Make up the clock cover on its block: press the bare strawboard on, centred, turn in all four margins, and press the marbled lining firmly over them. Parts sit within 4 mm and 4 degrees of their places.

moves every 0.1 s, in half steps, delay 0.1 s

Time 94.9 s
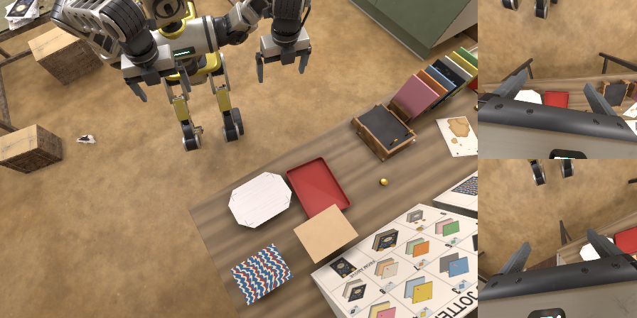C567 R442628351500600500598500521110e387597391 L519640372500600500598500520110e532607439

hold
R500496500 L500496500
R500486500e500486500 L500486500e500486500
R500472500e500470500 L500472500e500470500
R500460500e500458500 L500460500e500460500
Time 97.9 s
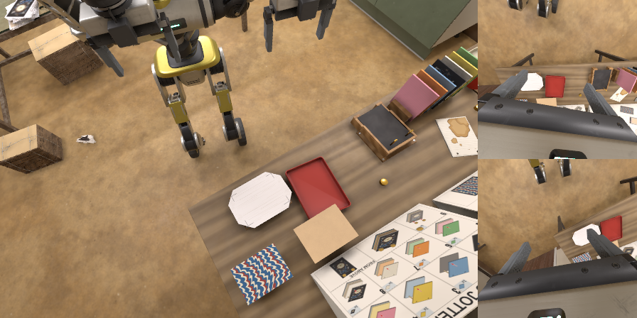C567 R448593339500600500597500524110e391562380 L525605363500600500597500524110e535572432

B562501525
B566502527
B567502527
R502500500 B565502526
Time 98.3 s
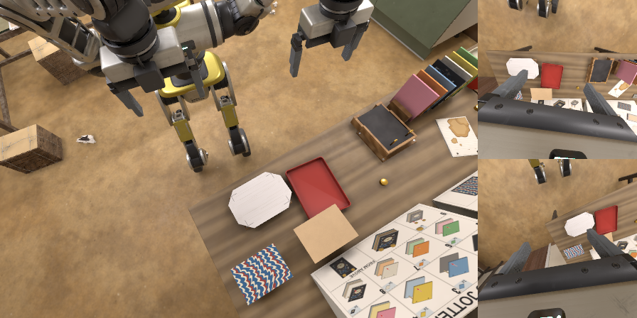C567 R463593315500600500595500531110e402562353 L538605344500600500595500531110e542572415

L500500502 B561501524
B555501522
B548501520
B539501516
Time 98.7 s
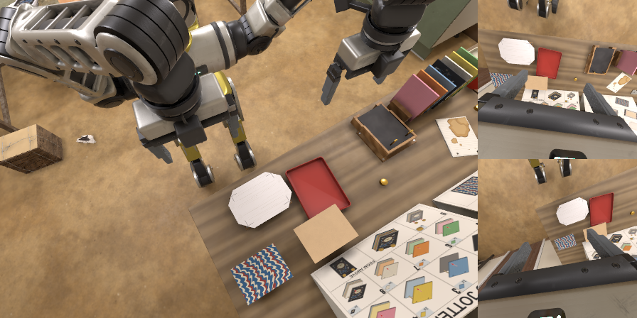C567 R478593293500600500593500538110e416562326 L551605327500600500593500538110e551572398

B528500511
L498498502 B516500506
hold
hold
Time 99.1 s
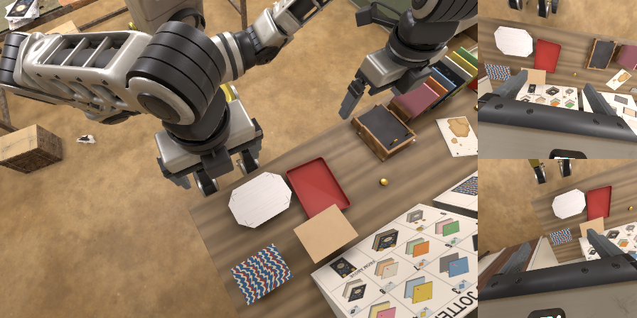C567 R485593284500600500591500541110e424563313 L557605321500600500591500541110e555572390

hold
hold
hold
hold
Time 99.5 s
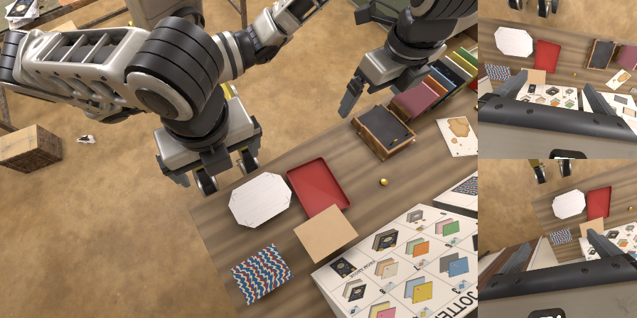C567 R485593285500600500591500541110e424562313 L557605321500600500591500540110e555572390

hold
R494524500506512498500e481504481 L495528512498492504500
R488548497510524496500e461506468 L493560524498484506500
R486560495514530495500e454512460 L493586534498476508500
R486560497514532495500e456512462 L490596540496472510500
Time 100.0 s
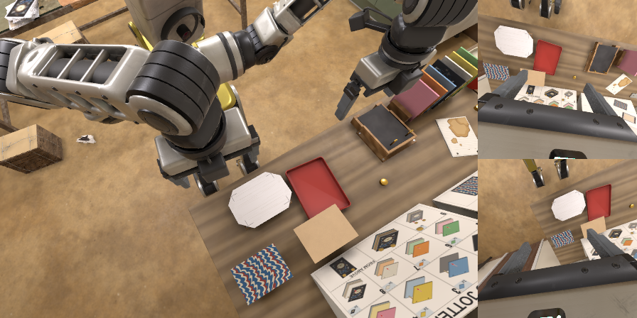C567 R484598284501600504595497533110e420563310 L556611324498600499589502546110e558575394

R486562497514534497500e457514464 L488600542495470512500
R486562497514534497500e458518462 L488600542495470512500
R486562495516532495500 L490602542495472512500
R486560495514532495500 L490600542498472510500
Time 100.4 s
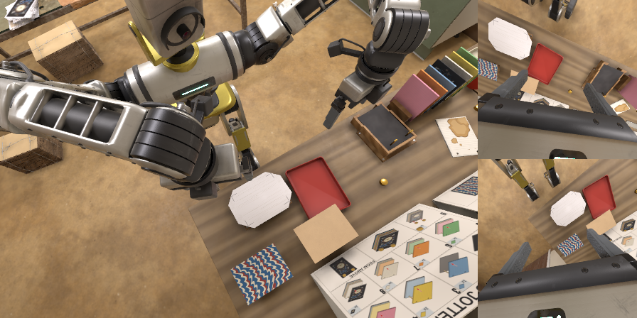C567 R481611284507599513599492508110e410566302 L554632332491599494577511563110e566587406

R488552497512528495500 L490586536498476508500
R490544498510524496500e469522473 L491572530498480508500
R490540496510520496500 L493564526498482508500
R492534496508518498500 L493556522498486506500e522680491
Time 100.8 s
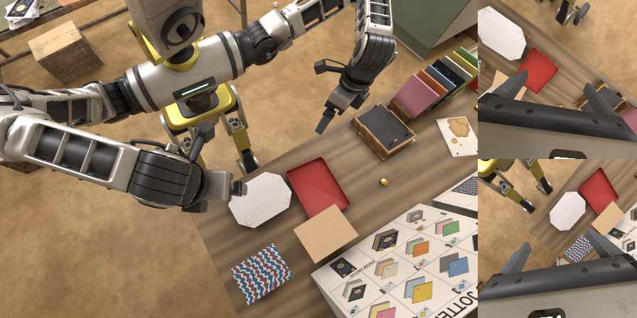C567 R478622283514597520598489486110e403570296 L552651340485598490563517576110e572607416

R494528498506514498500 L493546518498488504500e509678478
R496524498506514498500 L497544518500486504500
R494524498506512498500 L497540518500488504500e480586501
R494524498506512498500 L497542518500488504500e475564513
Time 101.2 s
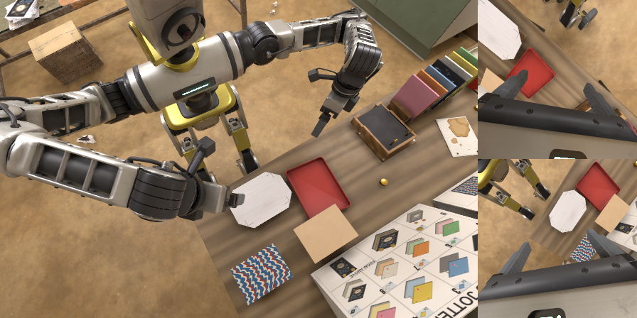C567 R477629282518595524596488474110e399573293 L550662343483597486554521581110e574642414

R492536498508520496500e477522483 L495560522500482506500e462566534
R488552495512528497500e465534474 L493584526498472508500e444576552
R486560495514532495500e463536474 L489586512498466508500e444566548
R488562495514532495500e461540474 L491572488498464506500
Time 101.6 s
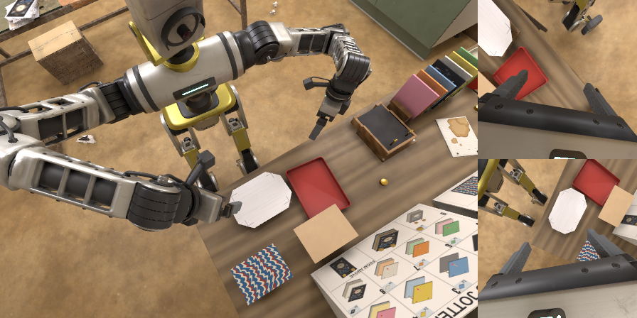C567 R475637282524593527591489460110e394577290 L549675348480596482541525588110e566657420

R486562493514532495500e461542474 L494546454500462502500
R486562491514532495500e461548476 L495522426500462500500
R488552493512528497500e467540483 L497502420500470498500e555452438
R492542496510524496500e475534487 L501490428500476496500
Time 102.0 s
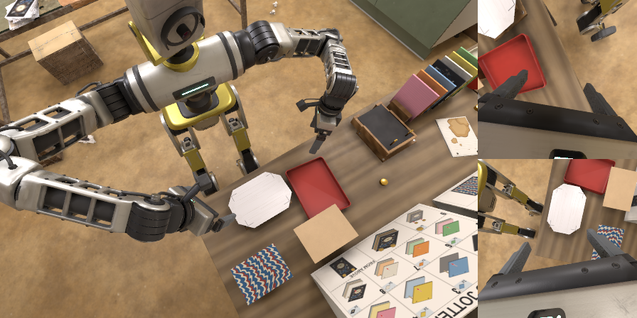C567 R473650280534589530578491438110e386586285 L547686339483596476515526595110e565659419

R492534498508520496500e476530489 L503484436500480496500
R490538496510520498500e476532489 L503484432500480496500
R490546494512524497500e474538489 L502480416502476496500
R492556494512528497500e472546489 L498476404502474496500e499524374
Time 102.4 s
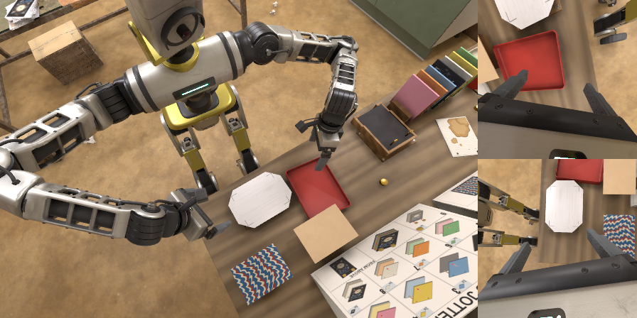C567 R471658280541586530567494426110e381593282 L548684325490596475500525597110e572656403

R496564498512526497500 L496474396502472496500e503492376
R504564504510522496500e493540488 L499474394502470494500e501470384
R516556509506514498500e505536484 L501474392502470494500e497458390
R520542511 L501474392500470494500e490448395
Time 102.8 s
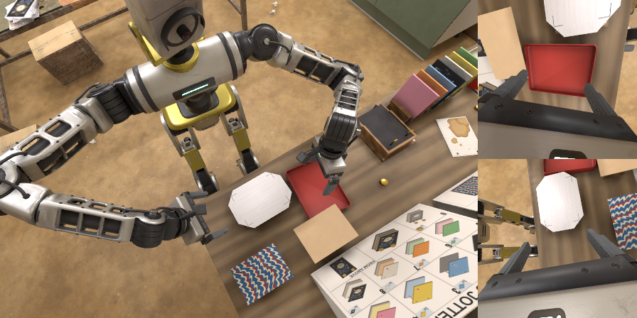C567 R470671279549582529551500414110e377602279 L547679303498597477481523595110e572657377

R512522509 L501476392500468494500e478452397
R504506504 L501478394500470494500e464466400
R500500500 L500490402502474496500e456478410
L504508416500478498500
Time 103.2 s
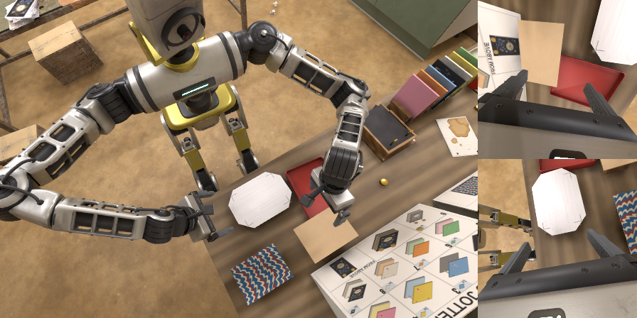C567 R473677281550582529549500413110e380605277 L547674281508597479461522589110e567647354

L506530446500486498500
L505540476
L504530494
hold
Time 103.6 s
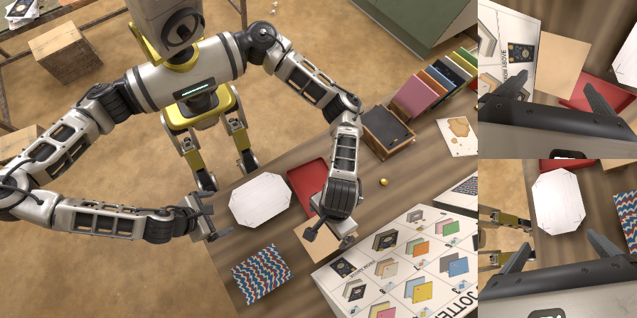C567 R473677281550582529549500413110e380605277 L548678268511598481452522585110e561647344

hold
hold
hold
L502522498
L504540494
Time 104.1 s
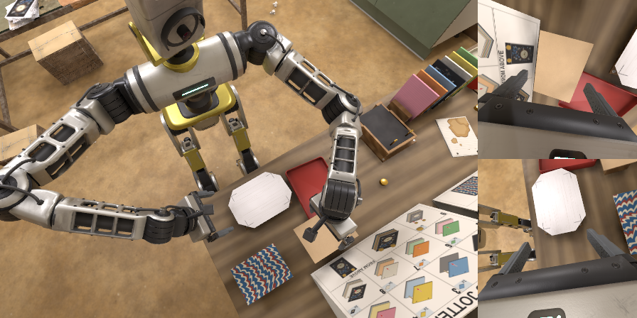C567 R473677281550582529549500413110e380605277 L548679268511597481452522585110e561648345

L504544494
L504536492
L504532492
L504530490
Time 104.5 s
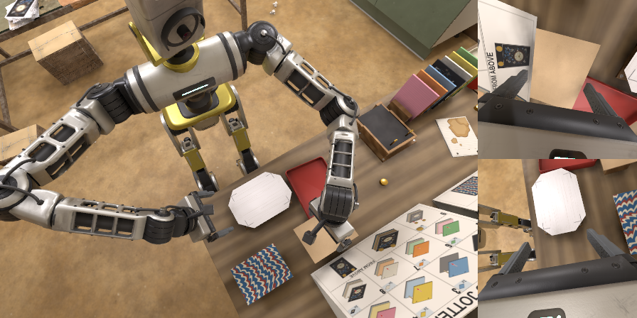C567 R473677281550582529549500413110e380605277 L549687267511597481452522585110e560651345

L504526492
L504520494
L502508500508500504500
L498496502516500511500
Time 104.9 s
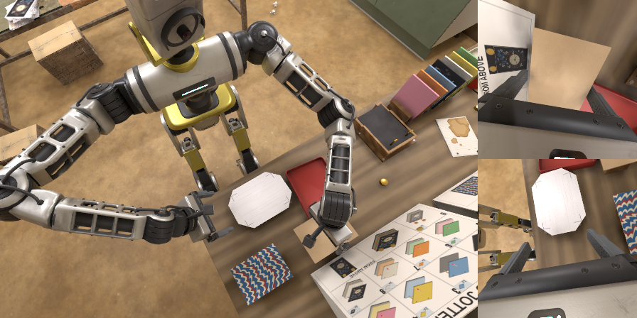C567 R473677281550582529549500413110e380605277 L550693265511598481452522585110e559653345

L498488502519500513500
L498488504522500511500
L498490504518502509500
L498492502512500507500
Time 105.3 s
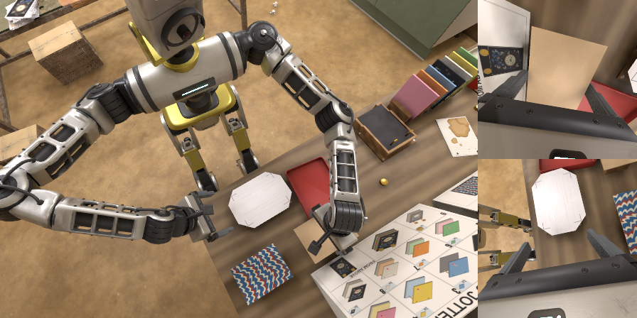C567 R473677281550582529549500413110e380605277 L550692266503600494451507587110e555650340

L500496500506500504500
L500498500
hold
hold
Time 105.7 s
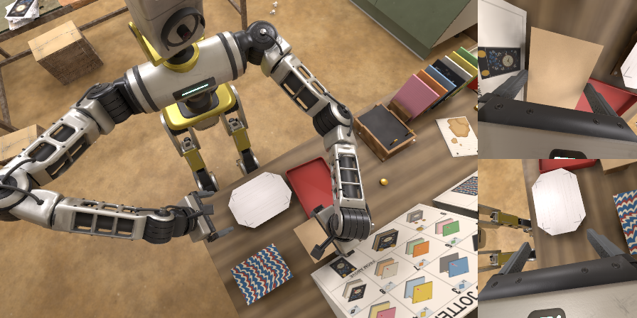C567 R473677281550582529549500413110e380605277 L549691266500600500451500587110e553648337

L500500500
hold
hold
L500500500500500500495
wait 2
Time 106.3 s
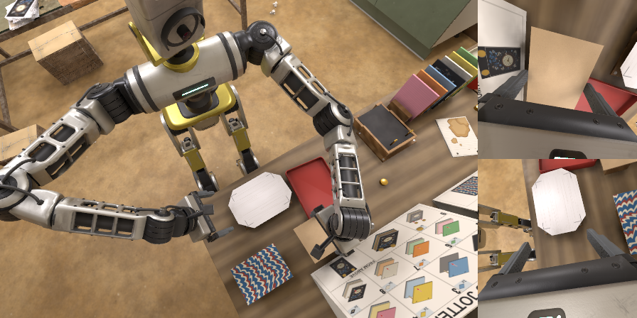C567 R473677281550582529549500413110e380605277 L549690266500600500451500587109e553648337

hold
L498488502500500500495
L494468504
L475464513e510488504
L445480532e513504515
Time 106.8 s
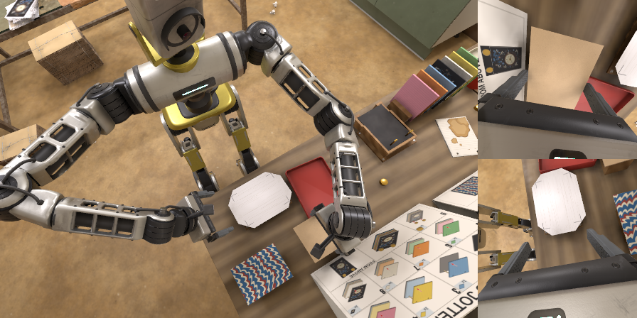C567 R473677281550582529549500413110e380605277 L548686267500600499451501587108e554647337

L424494547e519510523
L416502552e519502521
L414504552e513500515
L412504552e504508508
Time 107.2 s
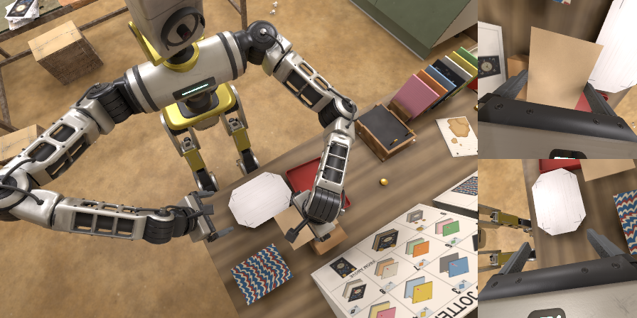C567 R473677281550582529549500413110e380605277 L532685276501600499451501587108e558648341

L414508552e500506502
L416512550e498502498
L430516543e494506496
L445516532
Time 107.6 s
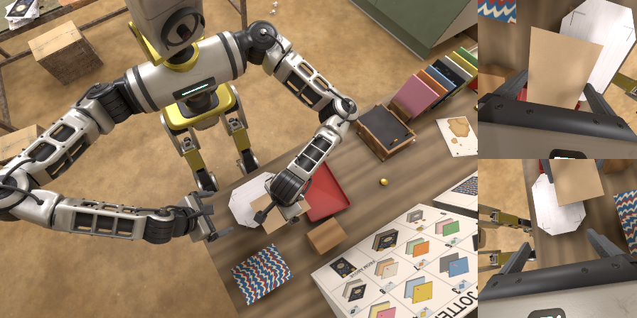C567 R473677281550582529549500413110e380605277 L515687287500600500451501587108e558649342

L465512519
L486506509
L496502502
hold
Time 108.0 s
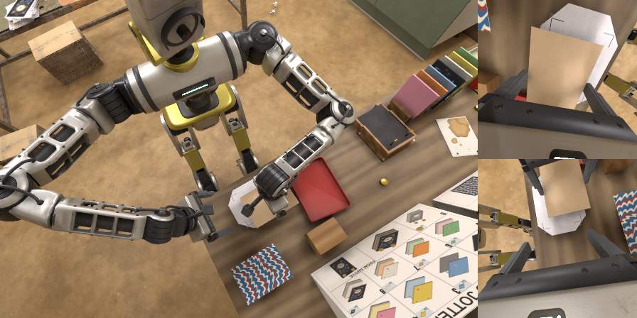C567 R473677281550582529549500413110e380605277 L509689291500600500451500587108e557651342

hold
hold
L488508505
L474514511
L469518513
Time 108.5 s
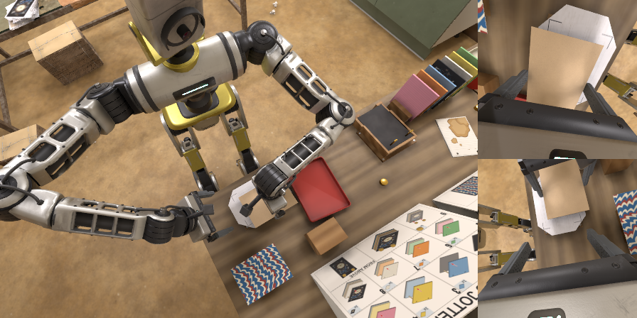C567 R473677281550582529549500413110e380605277 L507690291500600500451500587108e556651342

L474516511
L482516507
L490514504
L496510502
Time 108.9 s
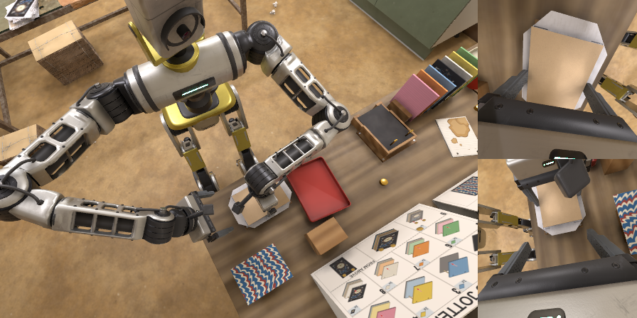C567 R473677281550582529549500413110e380605277 L502694293500600500451500587108e554654341

L498508502
L500506500
hold
L500500500500498500500
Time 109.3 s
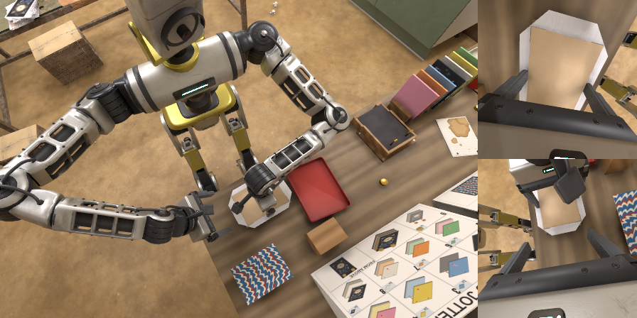C567 R473677281550582529549500413110e380605277 L501695293500600500451500587108e554655341

L500500500
hold
hold
L500500500500500500510
hold
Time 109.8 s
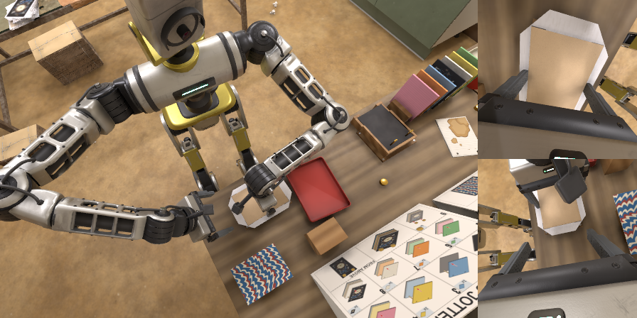C567 R473677281550582529549500413110e380605277 L502695293500600500450500587108e554655341

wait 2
L500498500
L500494500
L500486500
L500482500
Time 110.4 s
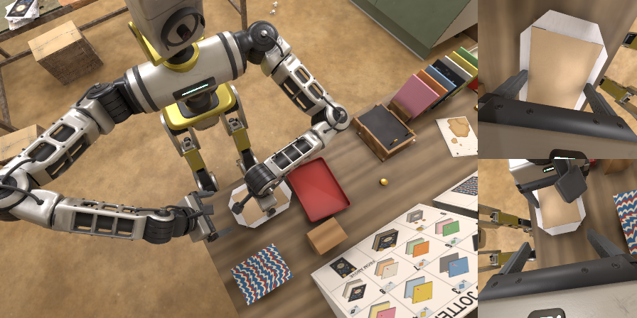C567 R473677281550582529549500413110e380605277 L502695293500600500450500587110e554655341

L500484500
hold
hold
hold
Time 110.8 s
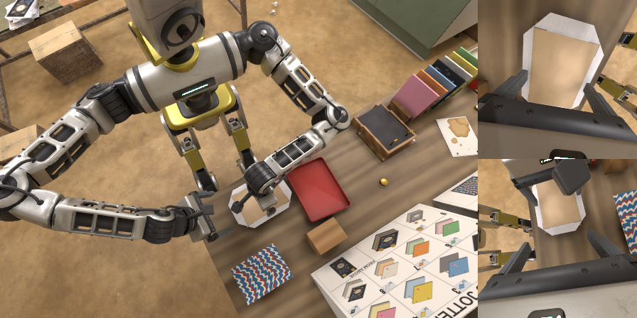C567 R473677281550582529549500413110e380605277 L501692293500600500450500587110e554654340

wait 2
R500500500500500500460 L504502502493500514460
R500500500500500500460 L508502502485500527460
R500500500500500500460 L510502504481500533460
R500502504498500500460 L508500504481500533460
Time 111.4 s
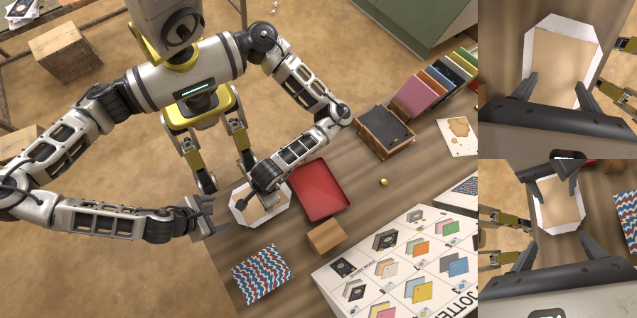C567 R473677281550582529549500413070e380605277 L502692294490599495450500587070e558655345

R503508520488502505460e510482502 L508500504483500533460
R508512538478504511471e528464503 L508500506483500533470e533512571
R510514550471504513500e544452506 L510500506481500533500
R510516554469504513500e558448506 L510498504481502533500
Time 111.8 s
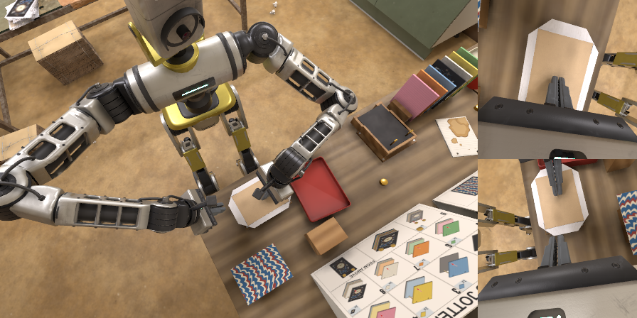C567 R474679285547586521548495413000e382602278 L504692295467593482450499587000e565659360

R508518554469504513500e568456505 L510498504481502533500
R510518554469506515500e578470501 L510498504483500529500
R510516554469506515500e594476506 L506504504489498518500
R512516555469506513500 L502510500
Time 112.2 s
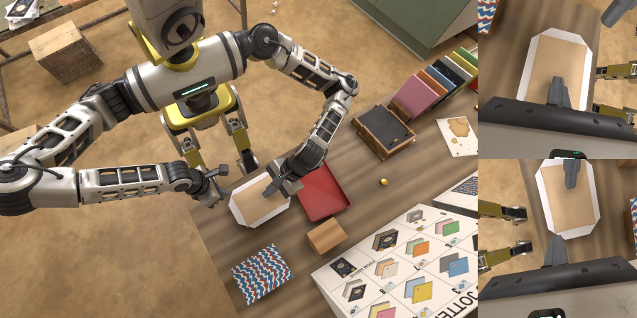C567 R475682297538593500547480414000e396593279 L506692296446579470451500587000e569662375

R518522549472506511500 L498512500500500502500
R524532541478504509500 L498512500
R529540525488502505500 L498510498
R530542507 L496514498
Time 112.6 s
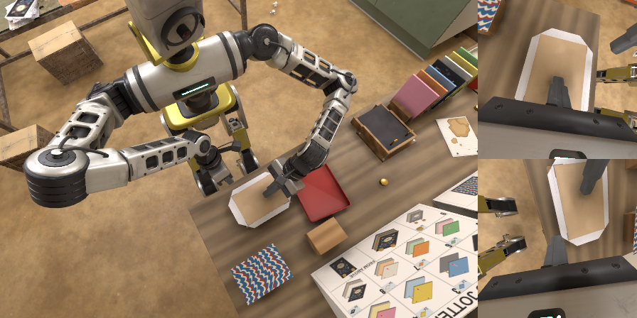C567 R479687307530593480547467418000e420591282 L506693296444576468451500587000e569663377

R520538495
R510532490
R507526488 L498510500
R504520490500500500500e510510500 L498508500
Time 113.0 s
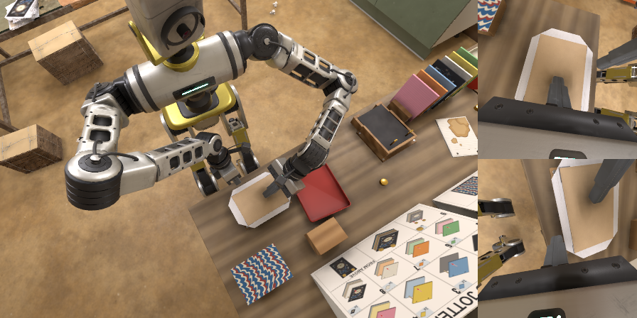C567 R484695308529593478547466418000e429598281 L506693296444576468451500587000e569663377

R504504492
R504490492
R502482492504500500500
R504478492508500500500
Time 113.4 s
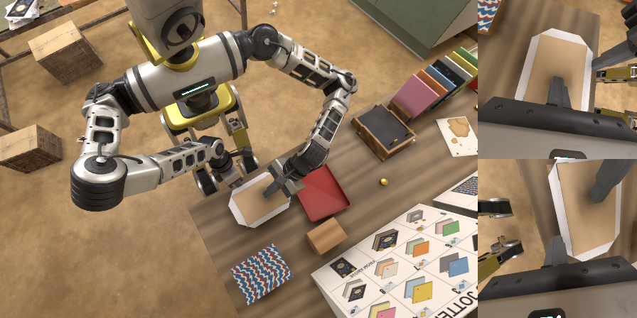C567 R484697306529593478547466418000e429598281 L506693296444576468451500587000e569663377

R507482488516498503500 L498508500
R507488486522498503500
R509494482528498503500
R509498482532498505500
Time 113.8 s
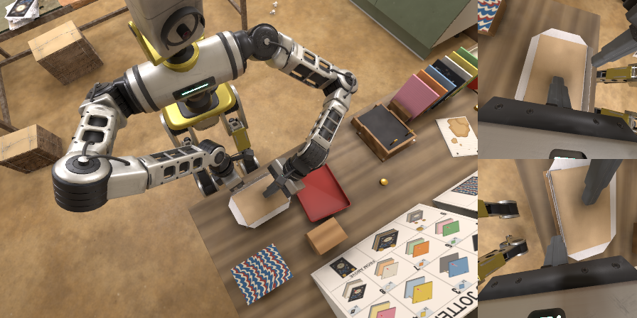C567 R485693304527595488548476416000e423596280 L506693296444576468451500587000e569663377

R511500482532498505500
R509502484530500503500
R504508490520500501500
R502512496
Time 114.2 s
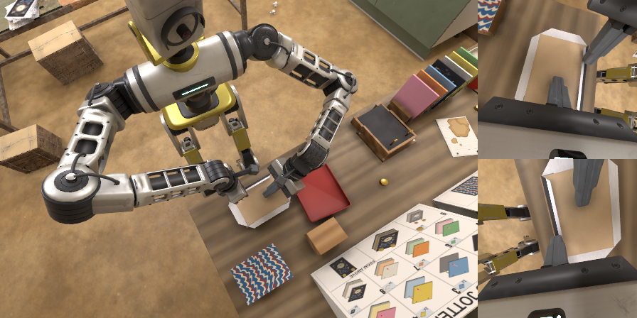C567 R487693301524596510549497413000e416602275 L506693296444576468451500587000e569663377

R500510500
R502506496
R509492484506500502500
R522478465512500503500
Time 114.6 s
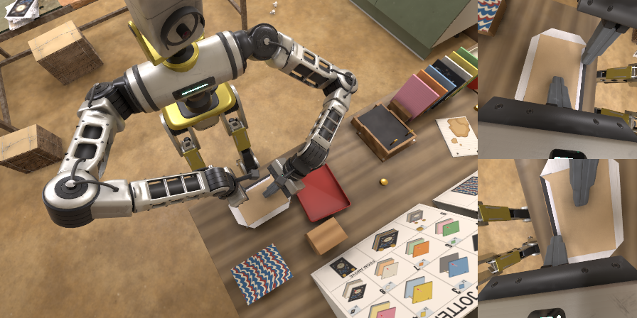C567 R488694300524596514549500413000e415605274 L506693296444576468451500587000e569663377

R535482441520500503500
R543496422526502503500
R548506414530502505500
R548506416530502503500
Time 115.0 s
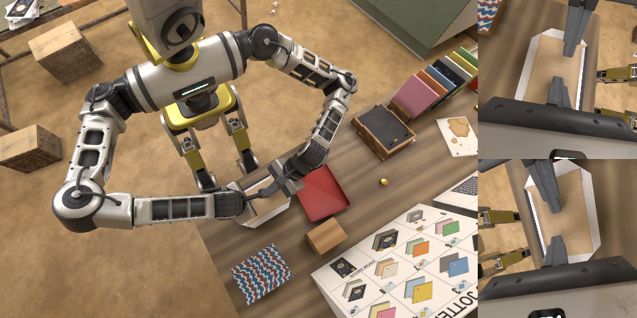C567 R494691289522594526548513413000e415613272 L506693296444576468451500587000e569663377

R543506424526502503500
R537506434520502503500
R528508453514502501500
R511518478506502500500
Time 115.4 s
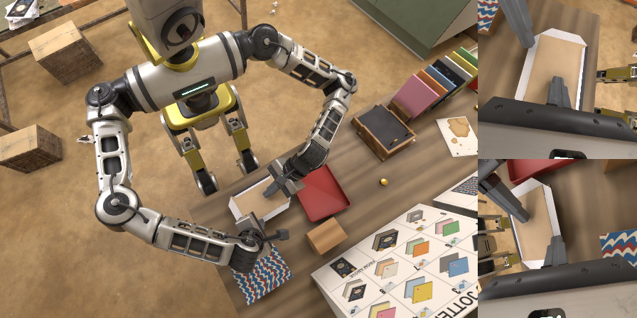C567 R503692273520587545547532418000e427627274 L506693296444576468451500587000e569663377

R500524498
R496526506
R496518508500500500500
R496500506
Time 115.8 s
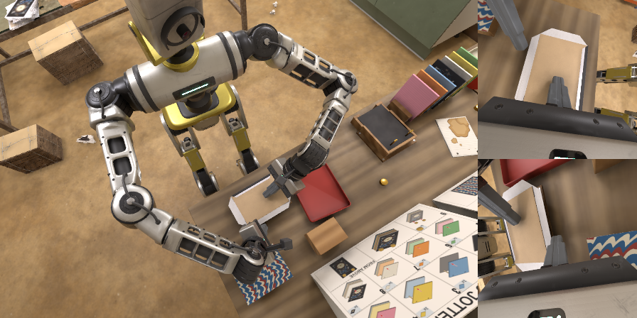C567 R504696271520586547546534418000e430631275 L506693296444576468451500587000e569663377

R496486504498500500500
R496478504494500498500
R496482508490500496500e474470489
R494486510484500491500e466466489
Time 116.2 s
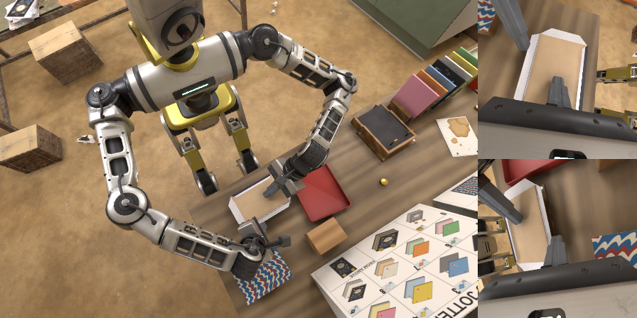C567 R503694273521587546547532418000e428629274 L506693296444576468451500587000e569663377

R491490512480500489500e458462490
R489496516477500487500e454468490
R489500516475500485500e458470492
R491502516475500485500e464466496
